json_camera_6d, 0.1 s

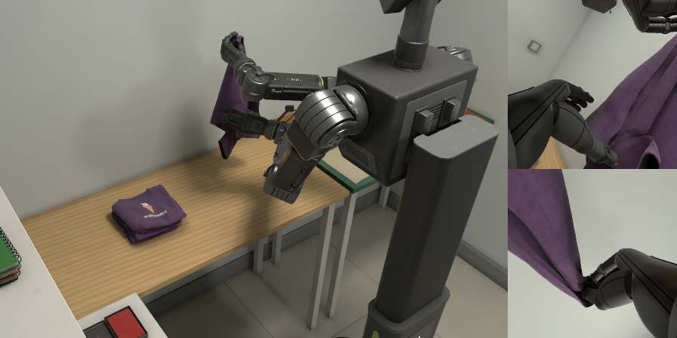R -49 -382 1604, 24 -81 54, -97 -17 17, 0, tips 15 37 103, 16 49 106, 3 47 105, -10 41 102, -23 43 92. L -51 -182 1688, -56 -43 71, 78 0 62, 77, tips 12 5 105, 18 -84 106, 3 -85 105, -10 -84 102, -23 -83 88. Base. Camera 1181, 3 -81 -59
{"right": {"position": [-0.049, -0.382, 1.604], "rotation": [0.044, 0.565, 0.824, -0.971, -0.170, 0.169], "gripper": 0.000, "thumb": [0.015, 0.037, 0.103], "index": [0.016, 0.049, 0.106], "middle": [0.003, 0.047, 0.105], "ring": [-0.010, 0.041, 0.102], "little": [-0.023, 0.043, 0.092]}, "left": {"position": [-0.051, -0.182, 1.688], "rotation": [0.265, -0.903, -0.338, 0.783, -0.003, 0.622], "gripper": 0.077, "thumb": [0.012, 0.005, 0.105], "index": [0.018, -0.084, 0.106], "middle": [0.003, -0.085, 0.105], "ring": [-0.010, -0.084, 0.102], "little": [-0.023, -0.083, 0.088]}, "base": [0.000, 0.000, 0.000]}

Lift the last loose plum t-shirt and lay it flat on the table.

{"right": {"position": [-0.049, -0.382, 1.604], "rotation": [0.045, 0.564, 0.824, -0.971, -0.170, 0.169], "gripper": 0.000, "thumb": [0.015, 0.052, 0.096], "index": [0.016, 0.035, 0.101], "middle": [0.004, 0.042, 0.103], "ring": [-0.010, 0.041, 0.102], "little": [-0.023, 0.043, 0.092]}, "left": {"position": [-0.058, -0.185, 1.690], "rotation": [0.265, -0.903, -0.338, 0.783, -0.003, 0.622], "gripper": 0.070, "thumb": [0.012, 0.001, 0.105], "index": [0.018, -0.080, 0.106], "middle": [0.003, -0.080, 0.105], "ring": [-0.010, -0.080, 0.102], "little": [-0.024, -0.083, 0.088]}, "base": [0.000, 0.000, 0.000]}
